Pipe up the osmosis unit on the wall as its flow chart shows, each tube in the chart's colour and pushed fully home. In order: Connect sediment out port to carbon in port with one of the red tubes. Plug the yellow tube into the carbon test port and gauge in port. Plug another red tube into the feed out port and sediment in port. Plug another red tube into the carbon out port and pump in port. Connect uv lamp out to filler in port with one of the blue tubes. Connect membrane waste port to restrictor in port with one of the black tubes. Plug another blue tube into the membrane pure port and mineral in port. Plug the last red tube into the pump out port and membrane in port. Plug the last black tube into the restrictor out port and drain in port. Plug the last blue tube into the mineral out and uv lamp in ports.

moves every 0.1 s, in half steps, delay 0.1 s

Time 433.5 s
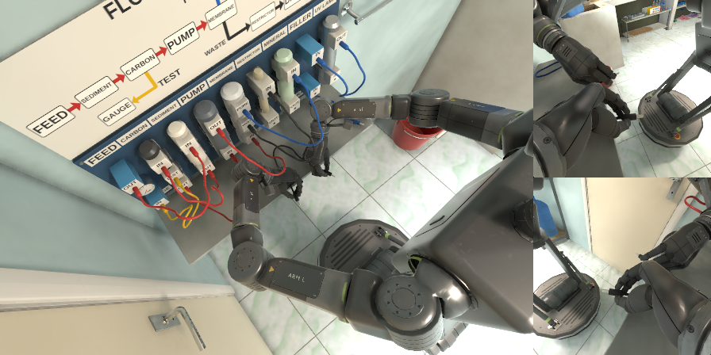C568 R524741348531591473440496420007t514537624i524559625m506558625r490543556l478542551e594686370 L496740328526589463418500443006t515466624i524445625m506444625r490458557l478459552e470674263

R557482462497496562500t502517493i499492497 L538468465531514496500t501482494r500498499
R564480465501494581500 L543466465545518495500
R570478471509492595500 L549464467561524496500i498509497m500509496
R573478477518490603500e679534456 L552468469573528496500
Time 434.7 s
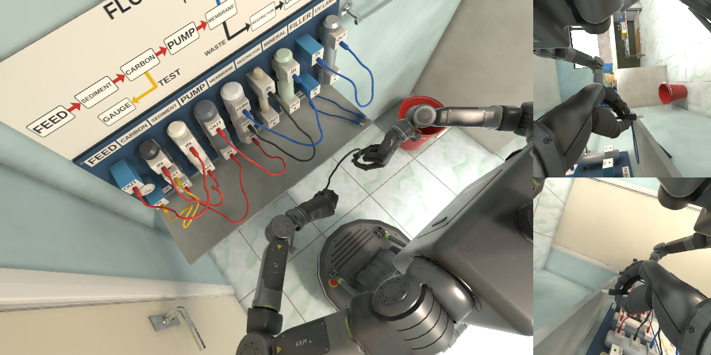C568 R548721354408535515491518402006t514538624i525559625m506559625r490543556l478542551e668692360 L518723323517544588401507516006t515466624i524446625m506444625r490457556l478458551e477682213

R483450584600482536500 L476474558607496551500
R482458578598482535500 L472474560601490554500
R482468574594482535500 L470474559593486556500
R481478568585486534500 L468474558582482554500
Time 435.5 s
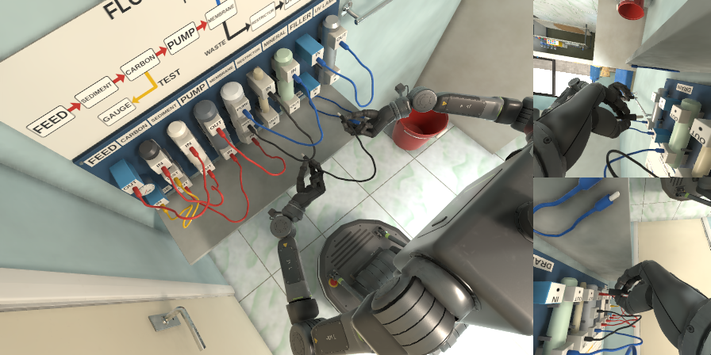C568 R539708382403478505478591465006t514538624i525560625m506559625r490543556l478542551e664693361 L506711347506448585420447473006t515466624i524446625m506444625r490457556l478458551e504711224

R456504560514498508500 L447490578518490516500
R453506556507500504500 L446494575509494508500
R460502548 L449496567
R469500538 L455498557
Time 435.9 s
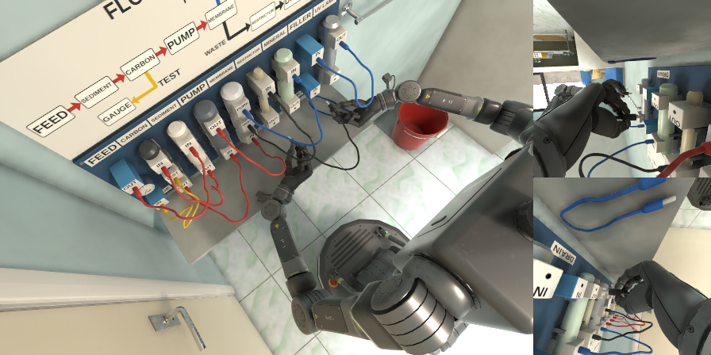C568 R531709393404473502474592471006t514538624i525560625m506559625r490543556l478542551e653698363 L496710361506440580425444464006t515466624i524446625m506444625r490457556l478458551e503712241

R480498525 L466498543
L479498527
L489498514
hold
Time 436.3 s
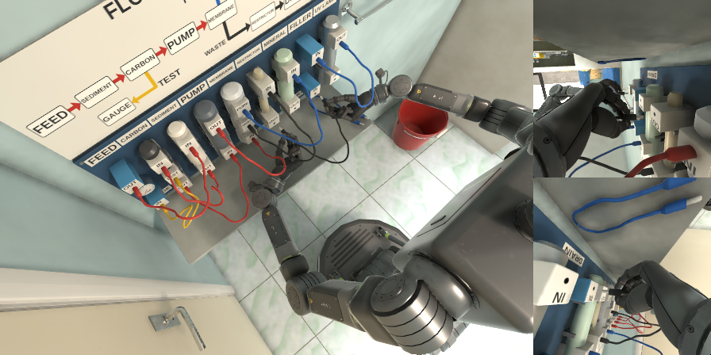C568 R528709396404474502474592471006t514538624i525560625m506559625r490543556l478542551e649698364 L491710368506441580425444464006t515466624i524446625m506444625r490457556l478458551e501710249

hold
R501498498
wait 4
L498498496
R499498497
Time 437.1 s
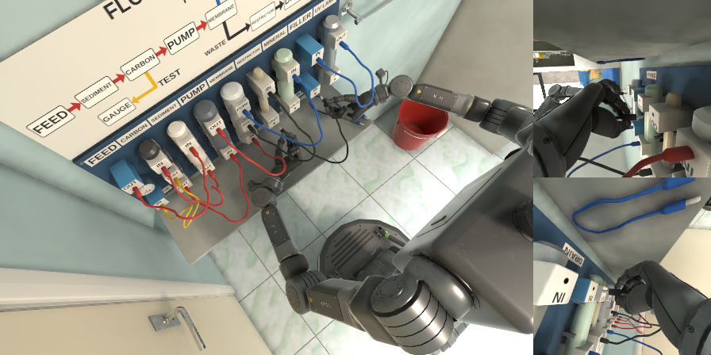C568 R528709396404474503474592471006t514538624i525560625m506559625r490543556l478542551e650698364 L491710368506441580425444464006t515466624i524446625m506444625r490457556l478458551e501710249

L498500496
hold
hold
hold
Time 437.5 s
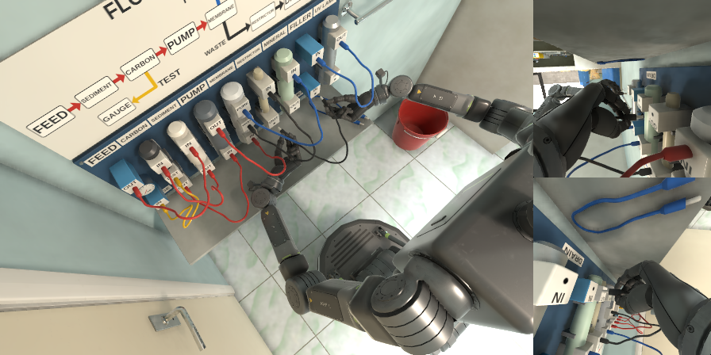C568 R528709396404474503474592471006t514538624i525560625m506559625r490543556l478542551e650698364 L491710368506441580425444464006t515466624i524446625m506444625r490457556l478458551e501710249

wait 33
R497496501496498500500t503518493i497491497m499490496 L499498502t502479493i498509496m499510495
R496496502491498499500t503520493i497490497 L498496503499502497500t502478492i498510496m499511495
R491494506487498499500t503520492m500489495 L495496508
R489494510487498499500i498489496 L491498511499502497500t502478492
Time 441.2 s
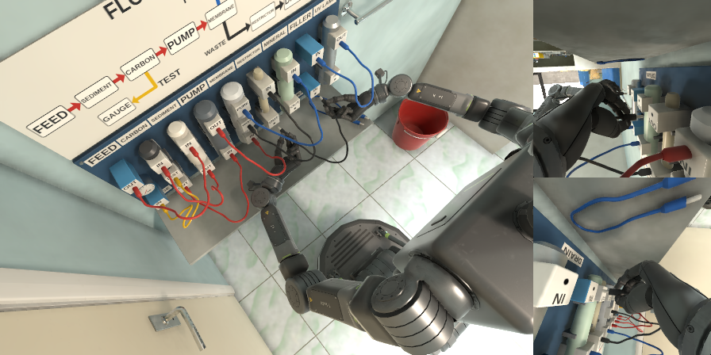C568 R527709396403474503475591467006t515539624i524561626m505559626r490543556l478542551e648698365 L490710368506441580424445465006t515466624i524446625m506444625r490457556l478458551e500710250

R487494513489498498500 L489500514499500497500
R486498515494498499500 L486498515i497511496
R487496513 L489498514
R490498513 L490498513
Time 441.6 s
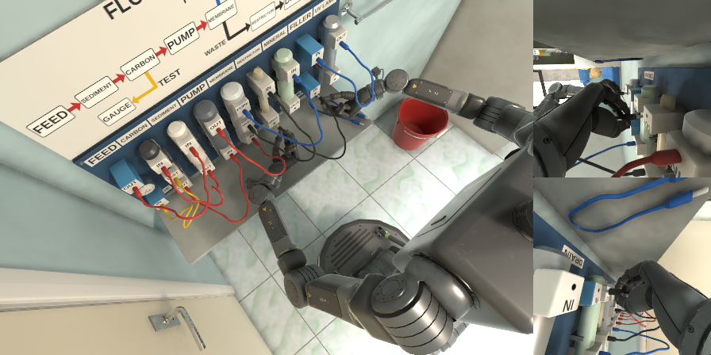C568 R525709399403475503476589461006t515539624i524560625m507559626r490543556l478542551e644697367 L488710371505441581424445465006t515466624i523446626m505444625r490457556l478458551e500709254

R492498509 L492498509
R494498506 L494496506
hold
hold
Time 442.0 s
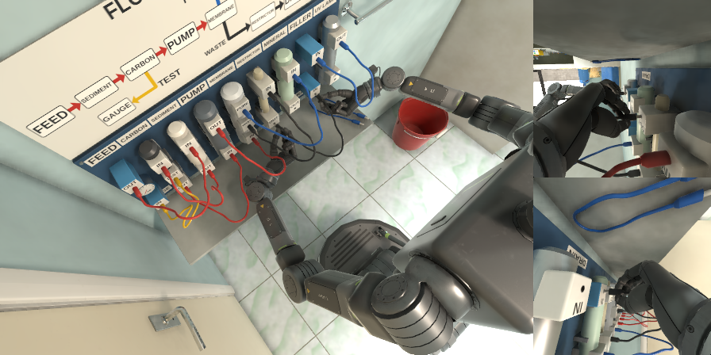C568 R523709401403475503476589461006t515539624i524560625m507559626r490543556l478542551e642697367 L487710373505441581424446465006t515466624i523445626m505444626r490457556l478458551e499708256

R499498502
L497498501
hold
hold
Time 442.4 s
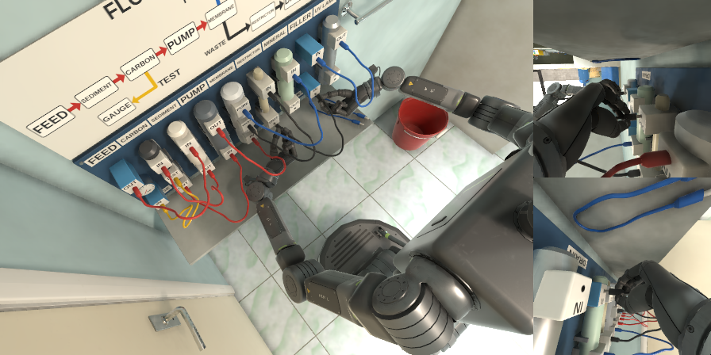C568 R523709401403475503476589461006t515539624i524560625m507559626r490543556l478542551e642697367 L487710373505441581424445466006t515466624i523445626m505444626r490457556l478458551e499708256

hold
hold
R497498505t503523490i498487495m499488494 L495496504t503474490i498513495m500513494
R495496508m499487494 L493496507i498513494m500513493
R493496512 L488496511t503473489m500514493
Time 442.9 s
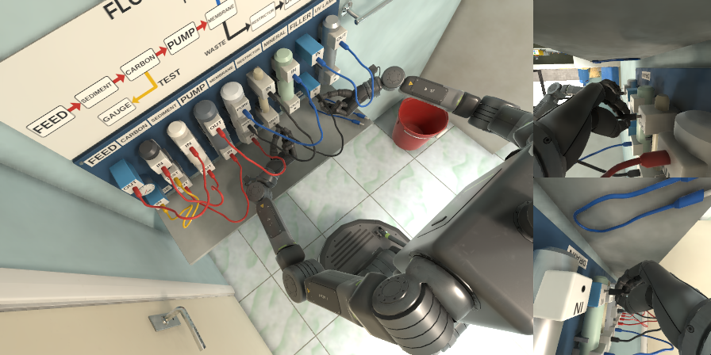C568 R523709401403475503476589461005t515539624i524560625m507559626r490543556l478542551e642697367 L487710373506441581424445466005t515465624i524446626m506444626r490457556l478458551e499708256

R490494515 L486496515500500500500
R488496519 L483496515
R488498516 L480496516
hold
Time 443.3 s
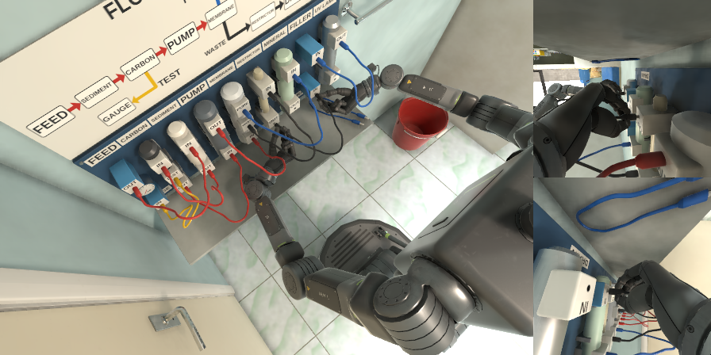C568 R522709402403475502476589461005t514539623i524560625m507559626r490543556l478542551e640697368 L486710374507441581423445467005t514466624i525447625m508444626r490457556l478458551e498707259

R493496512
hold
hold
hold
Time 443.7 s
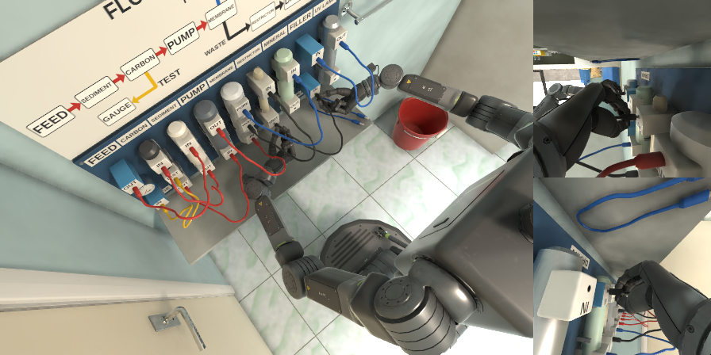C568 R523709402403475502476589461005t514539623i524560625m507559626r490543556l478542551e640697368 L486710374507441581423445467005t514466624i525447625m508444626r490457556l478458551e498707259

hold
R495496508 L490496508
R497498505i497488496m499488495 L495496504t505468485i496515493m497517491r499500501
R499498502t501508498i499496499m500496499 L497496501t503476490i497509496m497512494r500502502l500500501
R501498498498502499500t500499500i500501500m500501500 L502496497498498499500t502493497i498498499m500500497r500501503l501501503
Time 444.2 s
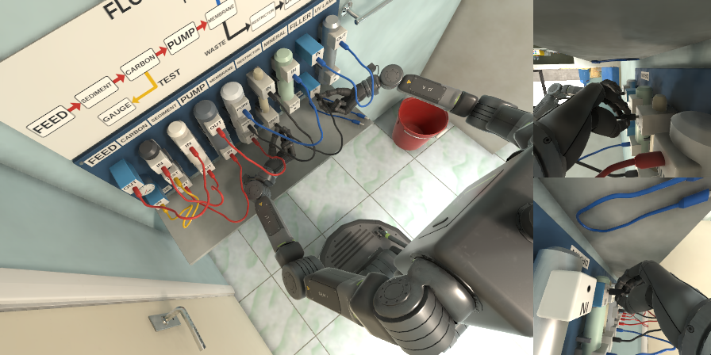C568 R522709402403475503476589461006t514539624i524560625m507559626r490543556l478542551e640697368 L485710374506441581423445466003t513464624i526448624m502444626r490457557l478458551e498707258

R501496494489508498500t500499500 L509494494494498491500t502505500i499489501m503493499r500502508l501502507
R504496490480516494500t500498500i500502500m500502500 L510494492487496480500t501507501i500489501m501492500
R506494483465528492500t500498500i500502500e525498494 L512490489476494464500t501508501i500490501m501493500r500501505
R509492478453538489500t500494500i500505500m500505499r500499501l500499501e530494497 L512486484468490449500i499496500m501497500r500501503l500500502
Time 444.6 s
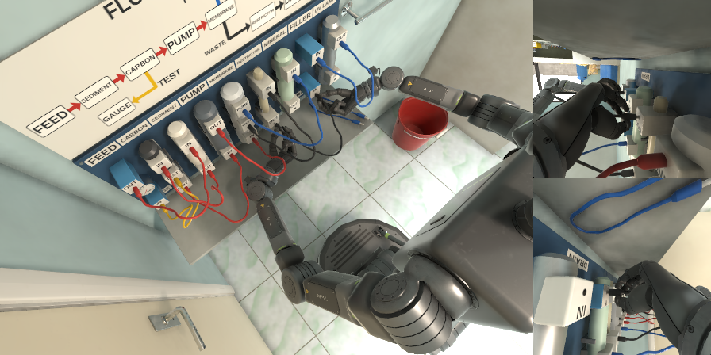C568 R523709402403478511476586455011t514536624i524562626m507561626r490543556l478542551e642697368 L486710374499446584420450467017t515469624i525437625m506436625r490459564l479461558e499708255

R507492474445544489500t501494500i500503500m500504499r500499502e527492498 L513484482463488442500t500501500
R506492475444544491500t501502500i499496500m500495499r500497510l501497509e520494498 L513486482464488440500t500495500i499504500m500503500
R503492480454536495500m500495500 L510486487472490450500t499494500i500505500m500504500
R501494487464526497500i500494500m500495500r500499507 L506490490481492462500t500495500i500505500m500504500
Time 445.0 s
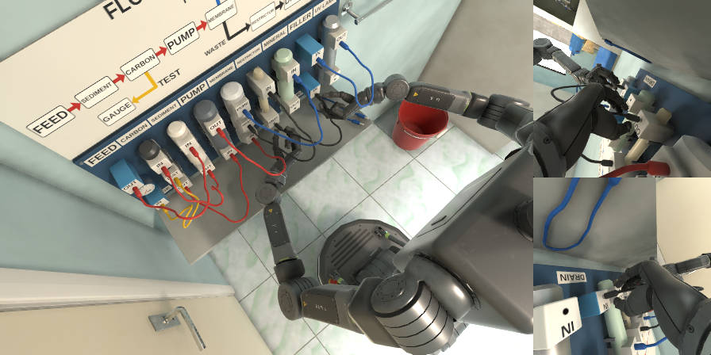C568 R524708399410494542465569436014t515533624i524563626m507561625r490540562l478539556e647696367 L488709371477472593408475470018t515470624i524436625m506436625r490460566l478461559e496707245

R501496491479514499500t500503500i500494500m500495500 L503494495489496479500t500495500i500505500m500505500
R500498496t500503501i500494500m500495500 Lt500496500i500505500m500505500
Ri500494500m500495500 Lt500496500i500505500m500505500
R500498500t500504500i500493499m500495500 L500496500t500495500i500505500m500505500
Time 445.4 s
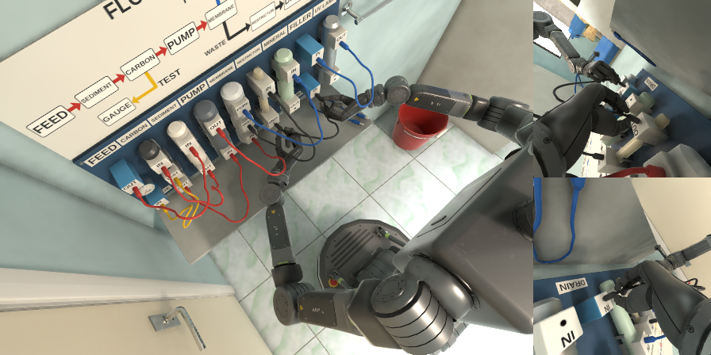C568 R525708398414501550460561431003t515538625i524556626m507555626r490540565l479539560e648697366 L488708371472481594406485469006t515464624i524444626m506442625r490460566l478460559e493705242

Rt500506500i500492499m500494500 Lt500495500i500505500m500505500
R499498502i499492499m499494500 L497498501t500500499i500506500m500506500
R497498505t500504499i499495499m499497499 L495500504t500501499i500506499m500507499
R494500510t501512496i497493498m499493497r500501500l500501499 L493500507i500506499m500508499
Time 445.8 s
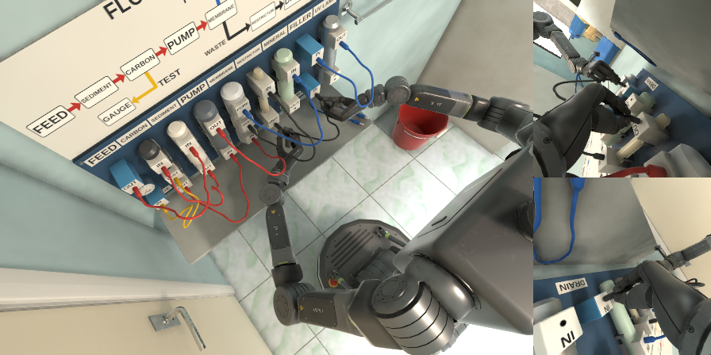C568 R525708398414501550460561431000t515539626i525552626m506553627r490540565l479539560e648697366 L488708371472481594406485469001t515463624i524449626m507446627r490460566l478460559e493705242

R493500512r500501499 L489502510i499501500m500508499
R493502515m500494497l500501498 L487504509t501492498i498504499m499505497r500499499
Rr500500498 L487504509t501491498i498504499m499505497l501500499
L489502510m499505496r500500498
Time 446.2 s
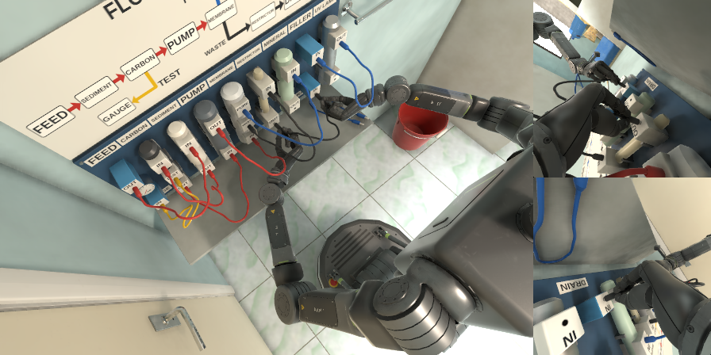C568 R525709399413500550460561431000t514540625i524552626m507552626r490541564l478540558e647697367 L488709371472481594406485469000t514462624i524450625m507447627r490459565l479460559e493706243

hold
Ll500500499
Lr500500499
hold
L492500509
R493500515 L489504510
R492500521 L486506515
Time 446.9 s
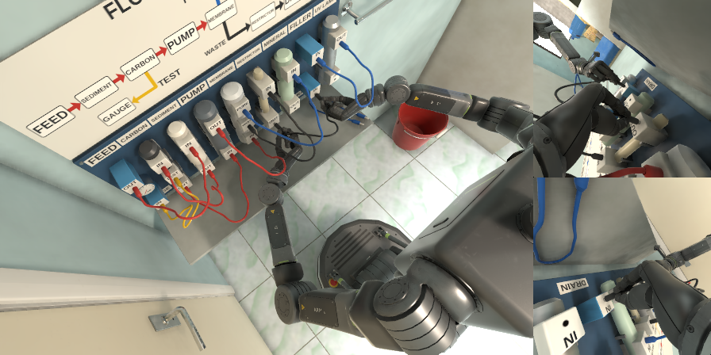C568 R525709399413501550461561431000t514541625i524552626m507552626r490541564l478540558e647697367 L488709371472481594406485469000t513462624i523452625m507447626r490460564l479460558e493706244

R490498527 L481508519
R484498533 L477504526
R478498536 L471502531
R474498538 L469502535
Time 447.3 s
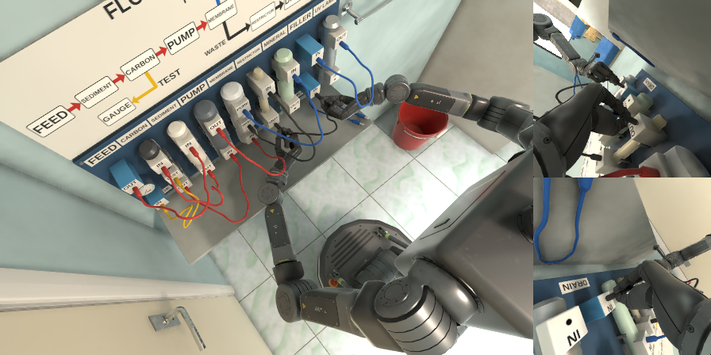C568 R525709400413501550461561431000t513542625i524552626m507552626r490541564l478540558e645696368 L487710372473480594406485470000t512461623i523454624m507446626r490460564l479460558e494706246

R476500535 L465500537
R475500536 L465500537
L467500538
hold
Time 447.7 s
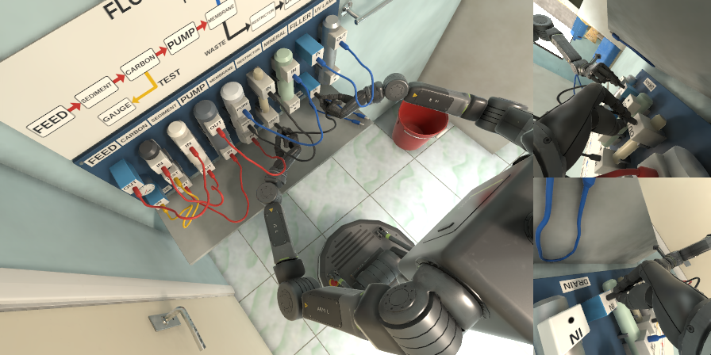C568 R524708401413501549461561431000t513543624i524552626m507552626r490541564l478540558e643696368 L487710372474480594406485471000t511459623i523453625m507445626r490460564l479460558e494706248

L468500536
hold
hold
L471500531
L473500528
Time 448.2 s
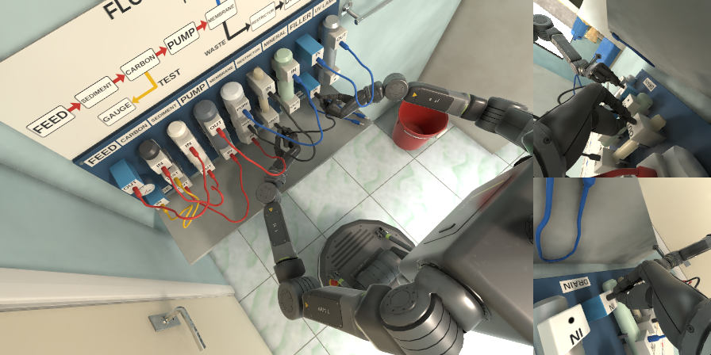C568 R524709401413501549462561430000t512543624i524552626m507552626r490541564l478540558e643696368 L487710372474480594406485471000t511459623i523453625m507444627r490460564l479460558e494706248

L473498524
L475496522t505494499i499503499m499510497
hold
R478500536 L473496524t505492498i499504498m499511495r500500499l500500499
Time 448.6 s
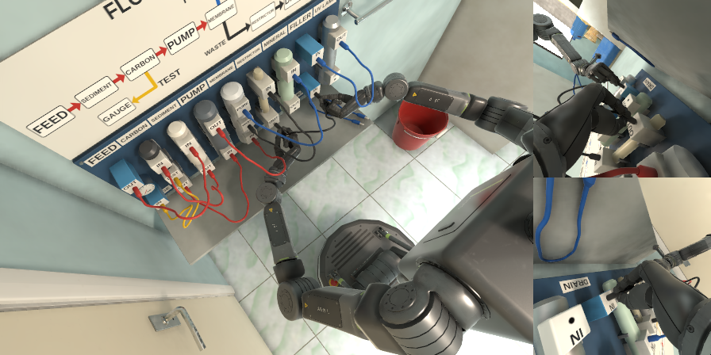C568 R524709401413501549462560430000t512543624i524552626m506552626r490541564l478540558e643696368 L487710372473481594406485470000t511458623i523452625m506444627r490460564l479460558e493705247

L471498527t504497500i499503499m500509496
hold
L473498528
L472498530
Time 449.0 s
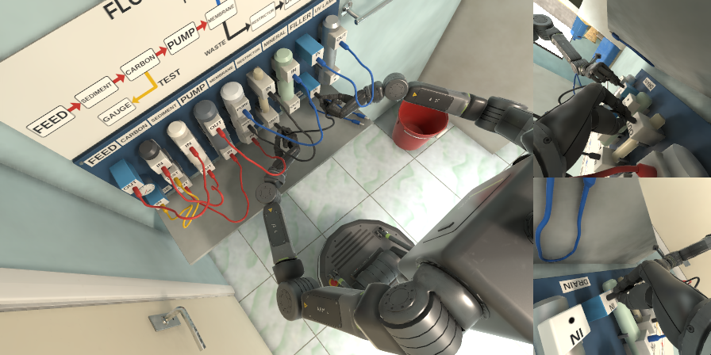C568 R524709401413501549462561430000t512543624i524552626m506552626r490541564l478540558e643696368 L486710372474481595406485471000t511457622i524452625m506443627r490459564l478460557e493705248

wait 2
L475498525
L477496521
L479496518
L482496514
L479496518
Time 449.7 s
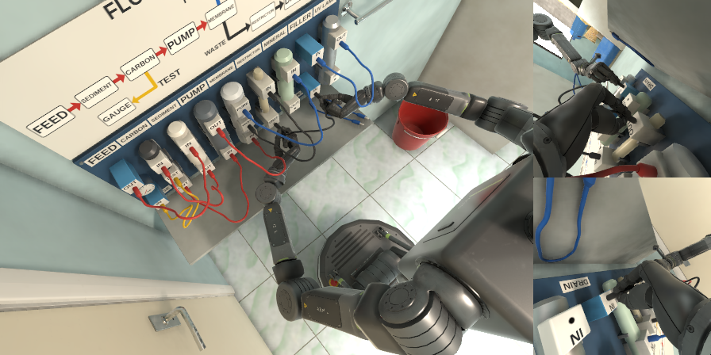C568 R524709401413501549462560430000t512543624i524552626m506552626r490541563l478540558e644696368 L486710372473481594406485470000t511457623i524452625m506443627r490459564l478460557e493705247

L479496522t504496499
L475496525
L472496530t504494498i498505498m499511495
L472496530t504497499i499504499m499510496
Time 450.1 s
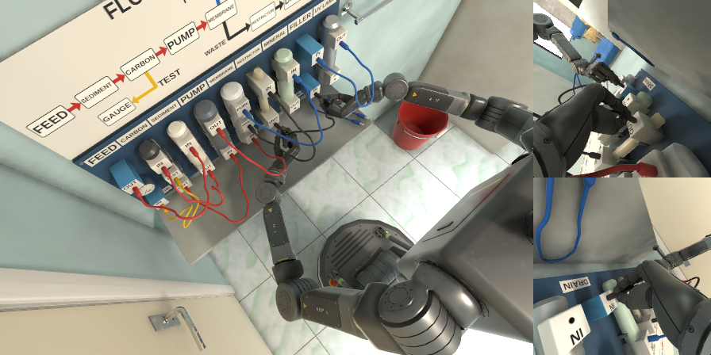C568 R524709401413501549462561430000t512543624i524552626m506552626r490541563l478540558e644696368 L486710372473481594406485470000t512457623i524452625m506443627r490459564l478460557e493705247

L472496530
hold
hold
R482500524 L485498517
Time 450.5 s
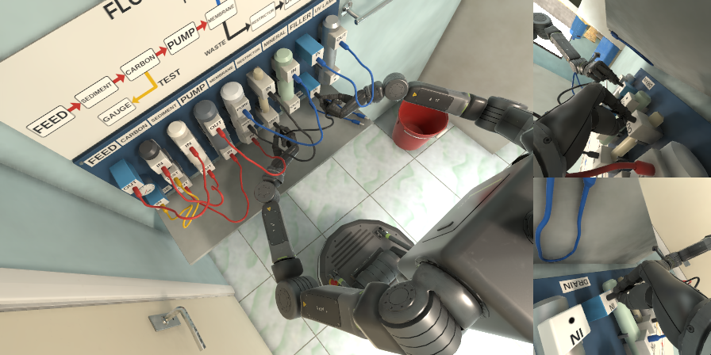C568 R524709401413501549462561430000t512543624i524552626m506552626r490541563l478540558e644696368 L485710373473481594406485470000t512458622i524453625m506445627r490459564l478460557e493705248

R489500514 L492498509
R495498504 L496498502
R499498497t503508498 L502498497t504497500
R500498496t503502499i499498499m500499499r500500501 Lt504501500i500497500m500503497r500500501l500500501
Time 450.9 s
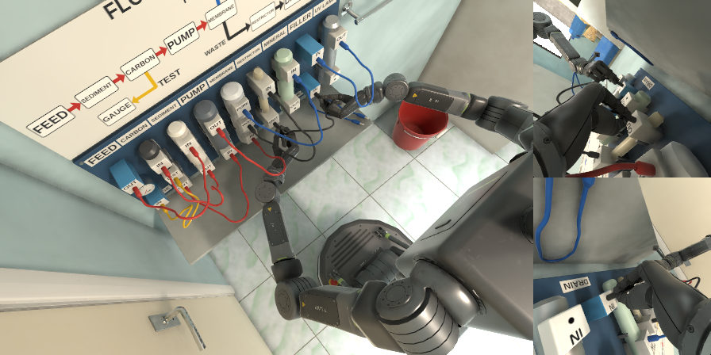C568 R524709401413501550461561431000t512543624i524552626m507552626r490541563l478540558e646696367 L485710373472481594406485469000t512459623i524453625m506445627r490459564l478460557e493705245

Rt503493500i501508500m500508499r500500502l500500501 L499496497t503508501i501489502m501495498l500500502
Rt503486500i500512499m500513499 Lt503513501i501485501m501489498r500500502
Rt502485500i501516500m500514500r500500502l500500501 Lt502512502i501481501m501489499
Rt500490500i500512499m500513501 Li500483498m500491499r500501501l501500501
